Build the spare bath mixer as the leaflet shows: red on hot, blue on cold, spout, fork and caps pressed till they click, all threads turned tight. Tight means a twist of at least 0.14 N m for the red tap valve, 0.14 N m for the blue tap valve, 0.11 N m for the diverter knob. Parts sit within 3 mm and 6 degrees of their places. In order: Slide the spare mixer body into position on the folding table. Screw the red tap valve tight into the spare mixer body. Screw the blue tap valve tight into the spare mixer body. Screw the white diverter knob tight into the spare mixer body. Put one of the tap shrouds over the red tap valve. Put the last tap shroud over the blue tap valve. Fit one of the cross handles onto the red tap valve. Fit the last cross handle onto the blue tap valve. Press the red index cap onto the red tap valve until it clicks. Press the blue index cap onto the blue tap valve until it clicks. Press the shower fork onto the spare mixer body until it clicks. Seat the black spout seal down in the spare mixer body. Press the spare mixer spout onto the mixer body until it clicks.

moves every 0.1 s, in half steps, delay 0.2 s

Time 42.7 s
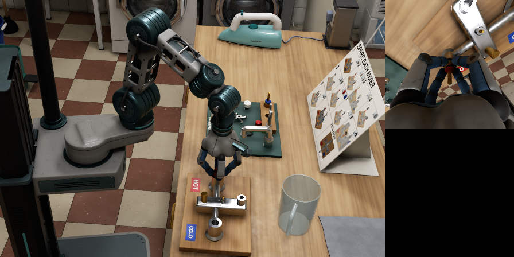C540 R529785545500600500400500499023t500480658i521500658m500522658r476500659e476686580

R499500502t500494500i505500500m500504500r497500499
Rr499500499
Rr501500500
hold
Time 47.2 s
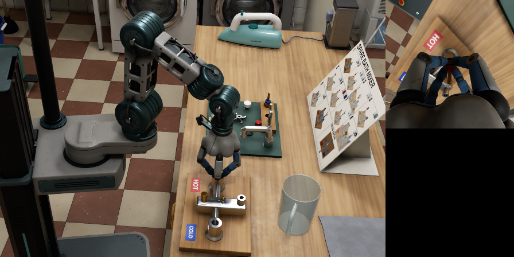C540 R529785545500600500595501469020t500480657i519500658m500519657r480500657e473684573

R499498498500614500500
R499498498500614500500
R498498499499616502500
R498498499499616502500
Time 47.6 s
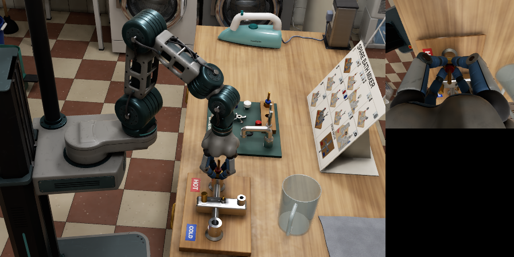C540 R529785545500600500541500409020t500480657i519500658m500519657r480500657e474685576

R498498499500614500500
R498498499500614500500
R498498499500610500500
R498498499500586500500
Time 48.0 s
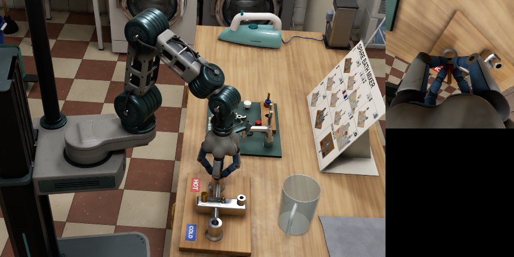C540 R529786545500600500459500409020t500480657i519500658m500519657r480500657e475685578

R498498501500558500500
R498498501500542500500
R498498501500536500500
R498498501499524502500
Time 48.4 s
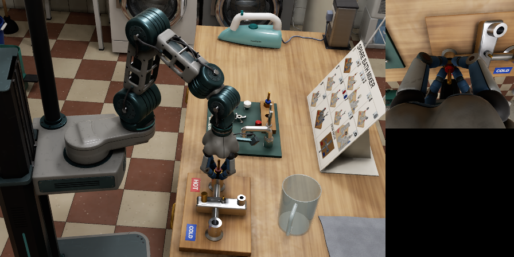C540 R529786545500600500416500445020t500480657i519500658m500519657r480500657e475685579

hold
hold
R498496501t500510495i482500490m500483491r517500491
Rt500504498i494500497m500494497r506500497
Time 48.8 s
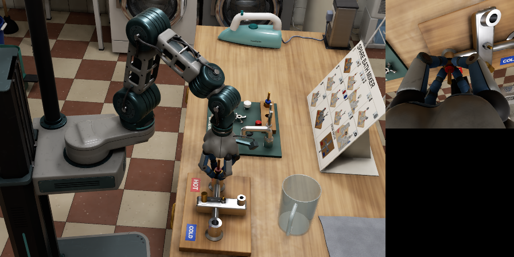C540 R529786545500600500409499458020t500480657i519500658m500519657r480500657e476685580

R498494501t500499500i501500500m500501500r499500500
R498488501t500497500i503500500m500503500r497500500
R498464499t500495500i504500500m500505500r495500500
R501438502501498498500t500499500i503500499m500502500r498500500
R509418517499492489500t500496500i507500499m500506500r495500500
R517412534496484480500
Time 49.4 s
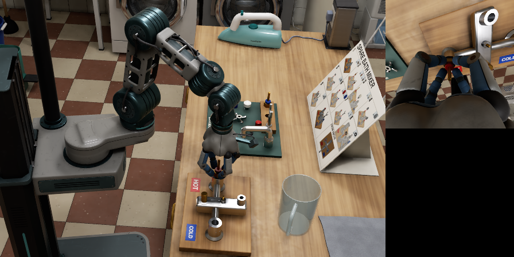C540 R528780545500600500409500458028t500476657i523500658m500523658r476500657e472685581

R524434553492472472500t500496500i504500500
R530464567489462466500r498500500
R534488573490454464500
R534496575488450465500
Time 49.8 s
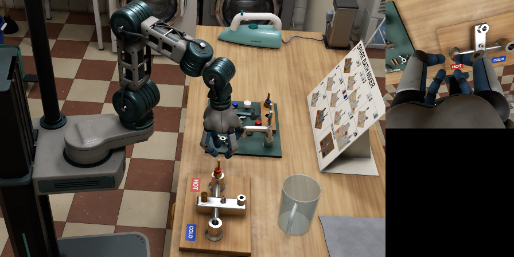C540 R533765553516599497418512444036t500472657i528500657m500528658r473500657e459684592

R538500576485444468500
R539502579481438471500
R540502581477432479500
R542502582475428484500e499498504
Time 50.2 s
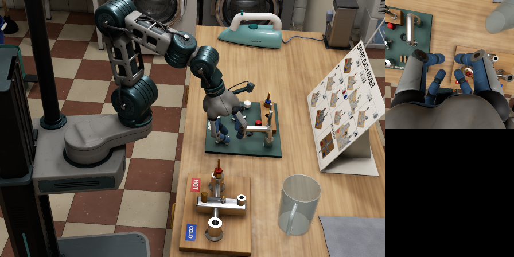C540 R541764570541591499450521416038t500471657i528500658m500528658r472500657e449686598

R546500585472426488500e513494498
R546500585469424491500
R544500582467424490500
R544500582467424490500
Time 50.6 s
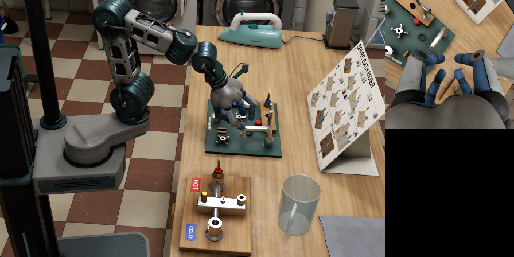C540 R550764588550586506502506400038t500471657i528500658m500528658r472500657e451685597

R544498582466426488500
R544500584466426488500
R544500584466426490500
R545500587466426494500
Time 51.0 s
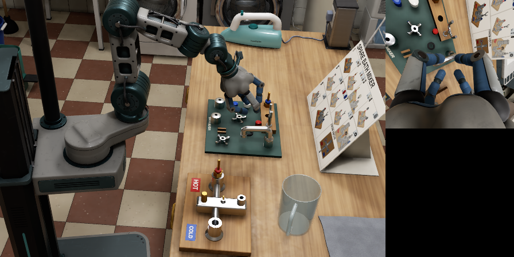C540 R559764606551585513553481418038t500471657i528500658m500528658r472500657e459684596

R547498585466430502500
R546498583467436511500
R543502578471442520500
R541506571473450527500
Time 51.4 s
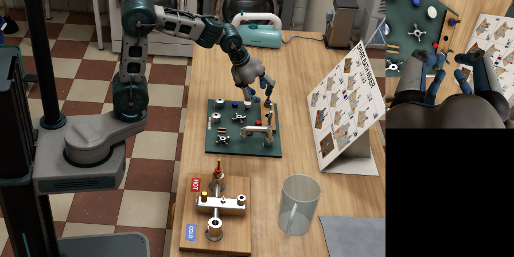C540 R568764624544588516586464462038t500471657i528500658m500528658r472500657e474686600

R541516567474456530500
R539528564478462531500
R531542555483470530500
R529550544486478527500
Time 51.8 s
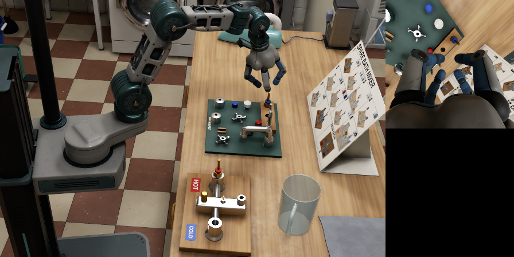C540 R575767639520598509598480502038t500471657i528500658m500528658r472500657e498698610

R520552531490486520500
R513552519495492511500
R506538508498496506500
R502518501
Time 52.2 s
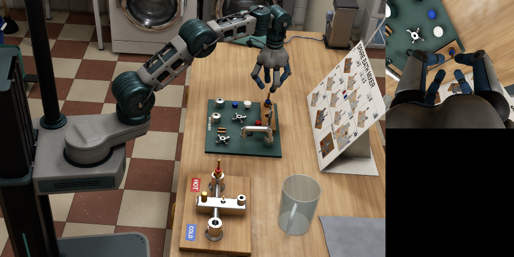C540 R579778648501600500598499519038t500471657i528500658m500528658r472500657e514718617

hold
hold
hold
hold
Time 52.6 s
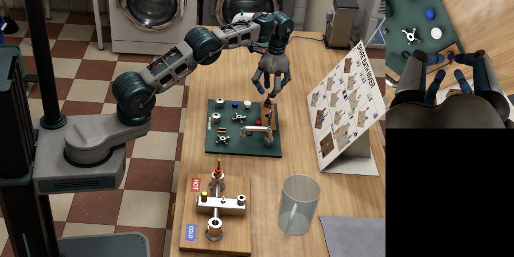C540 R580781649499600500598501520038t500471657i528500658m500528658r472500657e515720617

R501504504
R502512507
R500534506
R499552502
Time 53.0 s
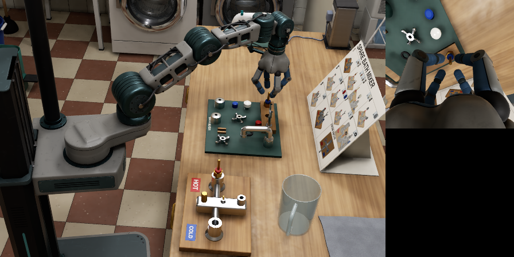C540 R580782649499600500598501520038t500471657i528500658m500528658r472500657e515720618

R500554500
R502546499
R501534498
R498526499
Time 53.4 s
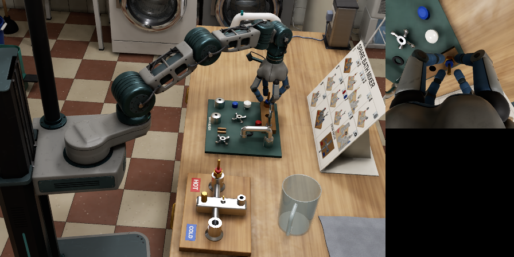C540 R580793650499600500598501520038t500471657i528500658m500528658r472500657e516721619

R500514500
hold
hold
Rt500504500i495500500m500495500r504500500
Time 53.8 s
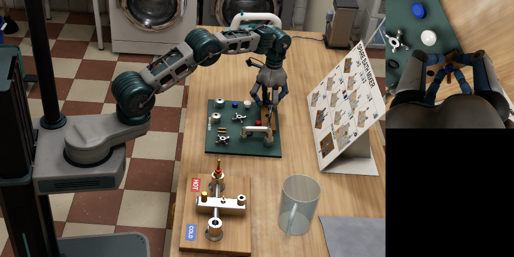C540 R580796650499600500598500520038t500471657i528500657m500528658r472500657e516722619

hold
Rt500504500i495500500m500495500r504500500
Rt500504500i495500500m500499500r504500500
R498500499t500504500i495500500r504500500
Rt500504500i495500500m500500499r504500500
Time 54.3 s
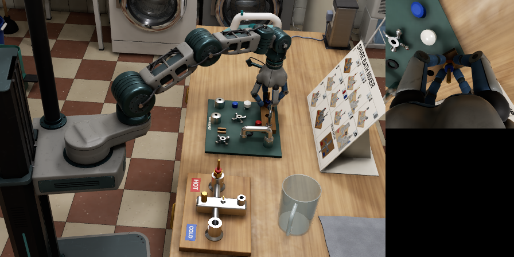C540 R580796650500600500598500520030t500476657i524500657m500525658r476500657e516722619

Rt500502500i495500500r504500500
Rt500502499i495500498m500493497r504500498
Rt500508496i487500493m500485494r513500494
Rt500513493i479500488m500478490r520500489
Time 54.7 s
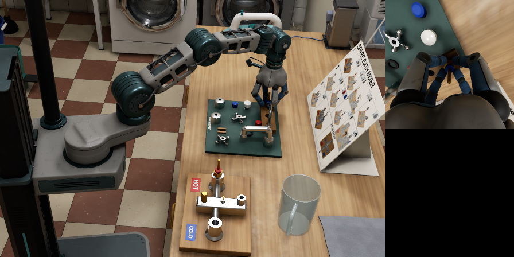C540 R580796650500600500598500520028t500478658i520500658m500525657r478500658e516721619

Rt500509495i485500491m500487494r515500492
Rt500508496i485500492m500489495
hold
hold
